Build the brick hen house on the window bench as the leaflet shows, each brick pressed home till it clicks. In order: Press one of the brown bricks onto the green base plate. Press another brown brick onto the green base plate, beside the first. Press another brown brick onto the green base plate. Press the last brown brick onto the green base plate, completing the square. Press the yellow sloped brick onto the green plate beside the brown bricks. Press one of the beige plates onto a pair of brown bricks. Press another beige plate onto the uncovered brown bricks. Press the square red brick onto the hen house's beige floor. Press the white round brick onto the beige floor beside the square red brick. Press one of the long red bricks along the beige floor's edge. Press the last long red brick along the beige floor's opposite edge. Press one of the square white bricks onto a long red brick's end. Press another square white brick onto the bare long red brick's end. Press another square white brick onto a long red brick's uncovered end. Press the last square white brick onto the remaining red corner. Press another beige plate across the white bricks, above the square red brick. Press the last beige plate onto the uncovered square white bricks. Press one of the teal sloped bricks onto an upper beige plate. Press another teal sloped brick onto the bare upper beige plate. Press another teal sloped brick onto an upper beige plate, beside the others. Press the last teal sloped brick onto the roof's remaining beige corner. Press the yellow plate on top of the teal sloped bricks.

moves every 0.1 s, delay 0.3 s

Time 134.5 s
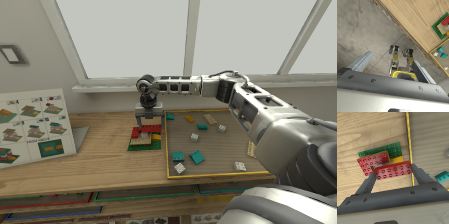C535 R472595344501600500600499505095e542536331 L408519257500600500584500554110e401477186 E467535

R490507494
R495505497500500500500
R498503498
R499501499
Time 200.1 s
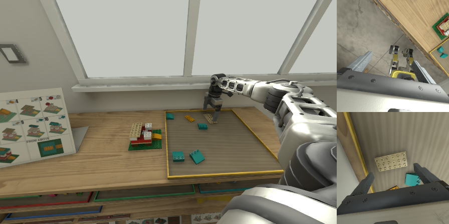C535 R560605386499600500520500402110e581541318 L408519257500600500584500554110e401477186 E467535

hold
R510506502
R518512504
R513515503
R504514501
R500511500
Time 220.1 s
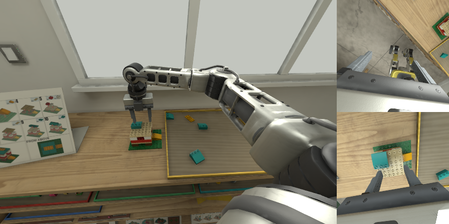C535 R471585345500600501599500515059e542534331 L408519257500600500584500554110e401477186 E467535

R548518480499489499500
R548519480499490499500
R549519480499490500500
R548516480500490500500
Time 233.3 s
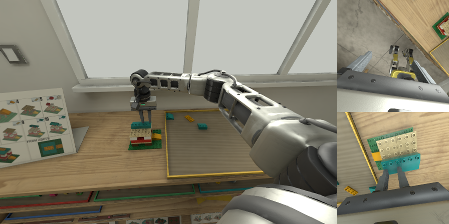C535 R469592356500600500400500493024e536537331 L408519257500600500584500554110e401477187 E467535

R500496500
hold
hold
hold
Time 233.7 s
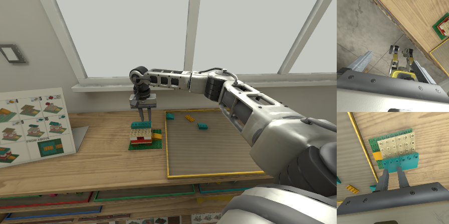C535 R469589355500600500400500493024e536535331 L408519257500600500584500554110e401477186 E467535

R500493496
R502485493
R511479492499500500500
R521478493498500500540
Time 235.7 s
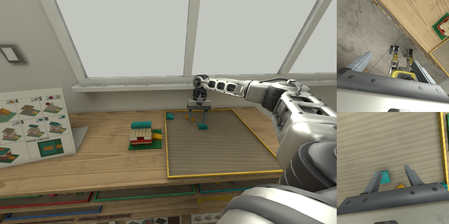C535 R538602363499597476400500501064e581540319 L408519257500600500584500554110e401477186 E467535

R509503504
R502501501
hold
hold
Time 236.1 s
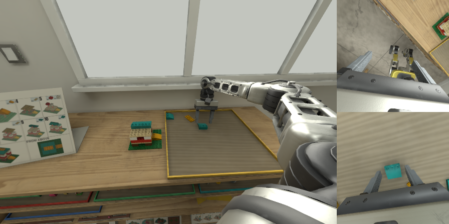C535 R546605367499596474400499503064e581541319 L408519257500600500584500554110e401477186 E467535

hold
R500505500
R499511500500501499500
R499513500e496500503
R500511500
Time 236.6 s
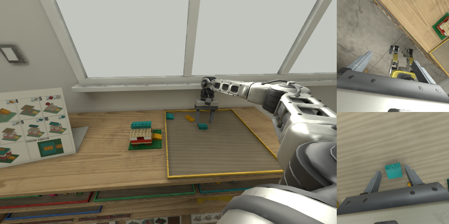C535 R546605367499597474400500503064e581541319 L408519257500600500584500554110e401477186 E467535

R500509501
R500508500
R500505500
hold
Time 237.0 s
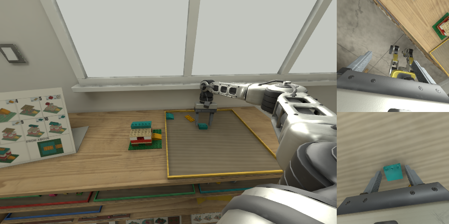C535 R546610367500597474400501504064e579542319 L408519257500600500584500554110e401477186 E467535

hold
R500500500500500500460
R500500500500500500460
R500500500500500500460
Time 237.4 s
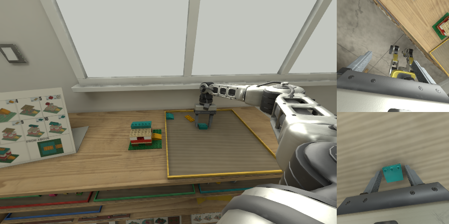C535 R546612367499597474400500504064e579542319 L408519257500600500584500554110e401477186 E467535

R500500500500500501490
R500500500500500501490
R500500500500500500490
hold
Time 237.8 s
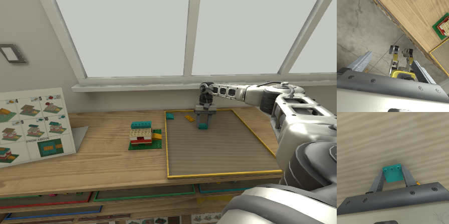C535 R546612367499597474400500504047e579542319 L408519257500600500584500554110e401477186 E467535

hold
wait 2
R500492496
R498483492500499500500
R492477488500494500500
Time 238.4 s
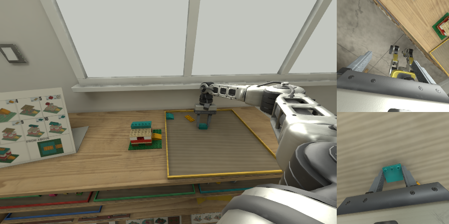C535 R546612367499597474400500504047e579542319 L408519257500600500584500554110e401477186 E467535

R485476485500486500500
R476480485500478500500
R470486487500472500500
R467490490499469500500
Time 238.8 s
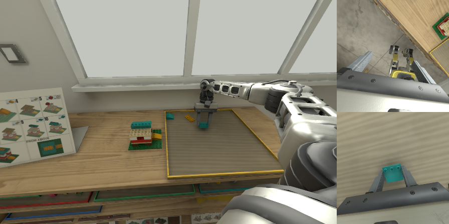C535 R543604363501597474400500497047e582539318 L408519257500600500584500554110e401477186 E467535

R469492492499469500500
R471493493500469500500
R472493493500469500500
R473493493500469500500
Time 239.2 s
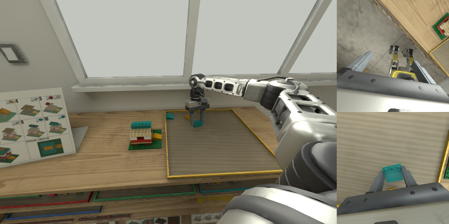C535 R531598358511597476410500456047e575539322 L408519257500600500584500554110e401477186 E467535

R474493494500468500500
R475492495500468500500e482493507
R475492495500469500500
R475493495500469500500
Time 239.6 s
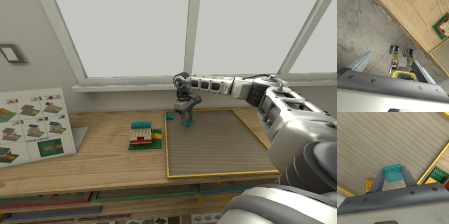C535 R518595355521597484441500419047e567538326 L408519257500600500584500554110e401477186 E467535

R476493495500469500500
R475492495500469501500
R474492495500469501500
R474493495500469500500
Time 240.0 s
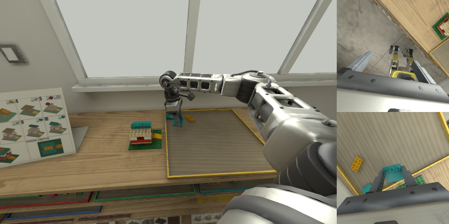C535 R508592353526596496485500401047e559536328 L408519257500600500584500554110e401477186 E467535

R474493495500469500500
R474493495500469500500
R473493495500468500500
R472493494500468500500
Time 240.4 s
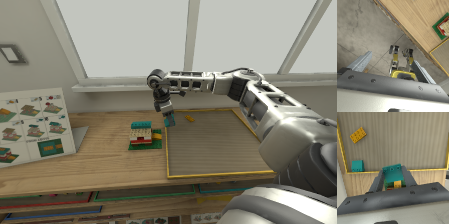C535 R496589351525597508532500405047e552534330 L408519257500600500584500554110e401477186 E467535

R470494493500469500500
R469495493500469500500
R468496493500469501500
R466497492500469501500
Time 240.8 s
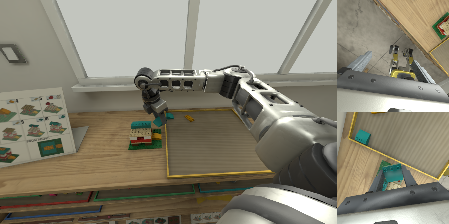C535 R484585348518597519572500431047e545533330 L408519257500600500584500554110e401477186 E467535

R465498492500470500500
R467501492500473500500
R471503493500477500500
R479506494500482500500
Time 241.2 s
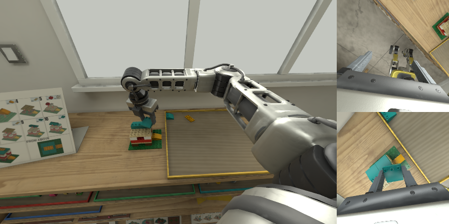C535 R470584345507597525596500471047e536532331 L408519257500600500584500554110e401477186 E467535

R487507496500488500500
R493506498500494501500
R497503499
R499501500
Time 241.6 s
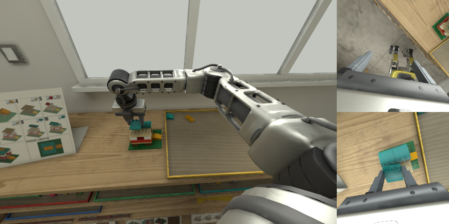C535 R459586342500597526600500503047e531533330 L408519257500600500584500554110e401477186 E467535

hold
hold
hold
hold
R499502499501500500500
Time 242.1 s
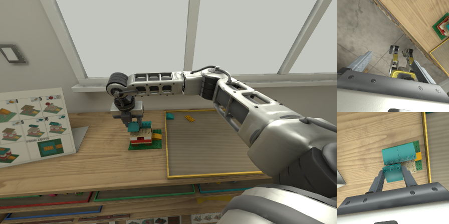C535 R457587342498597526600500506047e530533330 L408519257500600500584500554110e401477186 E467535

R499506499501499500500
R500512499
R500515500
R500512500
R500506500
R501502501
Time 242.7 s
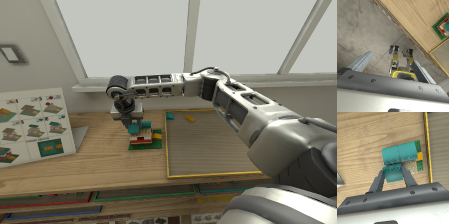C535 R457590342498596527600500507047e530535330 L408519257500600500584500554110e401477186 E467535

R502502501
hold
R502501499
R501501500
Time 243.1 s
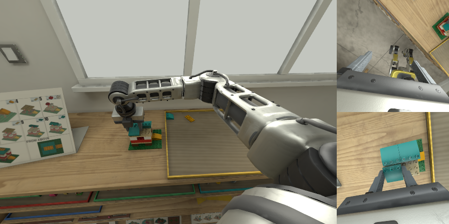C535 R457593342498596527600500507047e530536330 L408519257500600500584500554110e401477186 E467535

R500501502
R499501503
R497501501
R498501499
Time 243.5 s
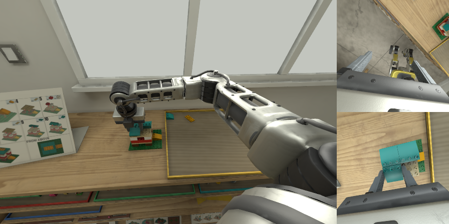C535 R458593342498596527600500507047e531536330 L408519257500600500584500554110e401477186 E467535

R499501497
R501501498
R502502499e501496501
R501506500e501498500
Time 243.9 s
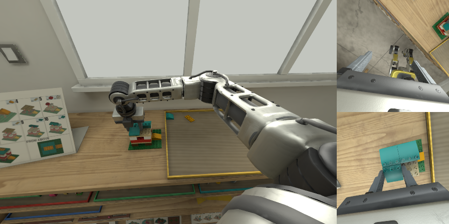C535 R457593342498596527600500507047e530536330 L408519257500600500584500554110e401477186 E467535

R500511501e500503500
R500516501e499507500
R500519501e499509500 Le500499500
R500517501
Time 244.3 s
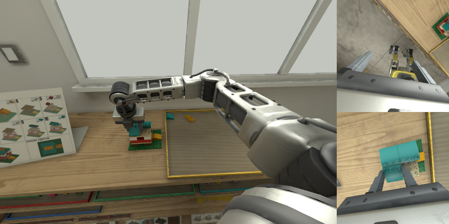C535 R457593342497596527600501507047e530535330 L408519257500600500584500554110e401477187 E467535

hold
hold
hold
R500510501
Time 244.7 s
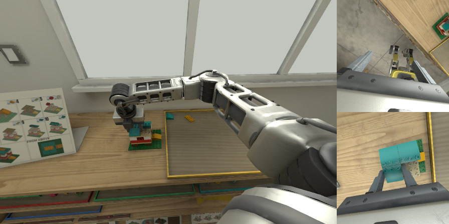C535 R457595343498596528600501507047e530536331 L408519257500600500584500554110e401477187 E467535

R500503501
R500500501499500500500
R500497500
hold
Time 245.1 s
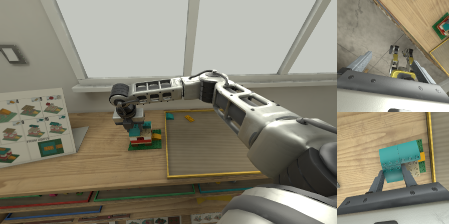C535 R457594342498596528600500507047e530536330 L408519257500600500584500554110e401477187 E467535

R500497500
hold
hold
R500501500
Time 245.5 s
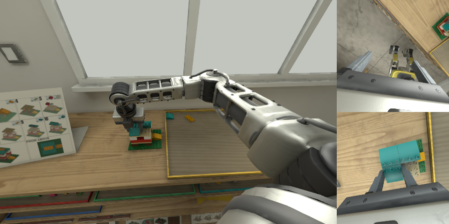C535 R457594342498596527600501507047e530535330 L408519257500600500584500554110e401477186 E467535

R500502500500500500514
R500502500500500500512
hold
hold
hold
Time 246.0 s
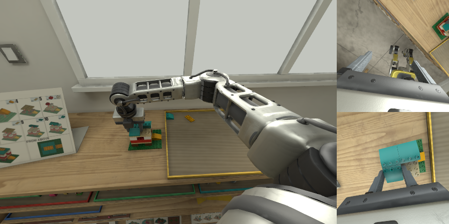C535 R457594342497596527600501507060e530536330 L408519257500600500584500554110e401477186 E467535

hold
R500492500
R502483502
R507477509
R515477518500500500468
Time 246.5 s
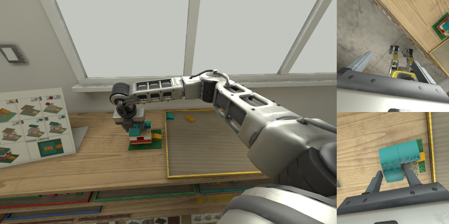C535 R457593342498596527600501507059e530535330 L408519257500600500584500554110e401477186 E467535

R524486529
R530497538
R533509540
R532518539500501499500
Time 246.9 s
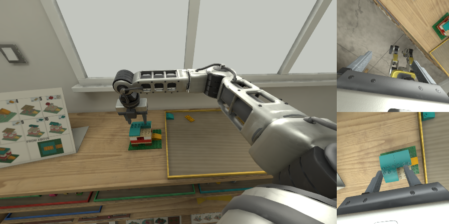C535 R464584350498596527600501507059e537532331 L408519257500600500584500554110e401477186 E467535

R531524538
R530525537
R531522538500500500500
R530519537
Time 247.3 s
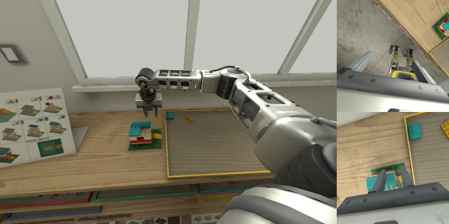C535 R478591367498596526600500506027e547535330 L408519257500600500584500554110e401477186 E467535

R527517533
R522515527500501500500
R515513519
R509511511
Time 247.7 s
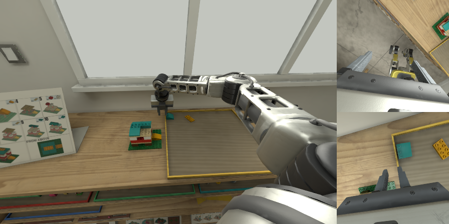C535 R491600382499597526600500506027e552539330 L408519257500600500584500554110e401477186 E467535

R504507505
hold
hold
hold
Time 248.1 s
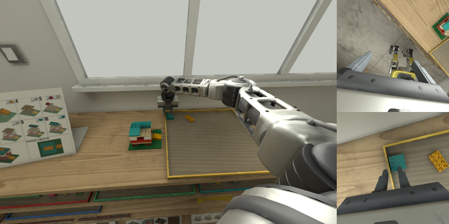C535 R495605388499597526600500505027e552541330 L408519257500600500584500554110e401477186 E467535

hold
R499503510
R499505518
R499506513
R499505504
